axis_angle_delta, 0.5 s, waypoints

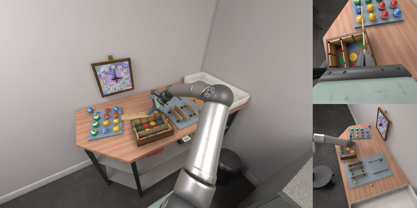R 591 -141 123, 21 64 -74, 95 -31 0, 3. Camera 8 110 704, 69 -37 -62, -47 -88 0

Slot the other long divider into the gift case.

position: -4.0 -6.7 -1.0; rotation: 0.11 -0.02 0.99 11.4; gripper: 0.0
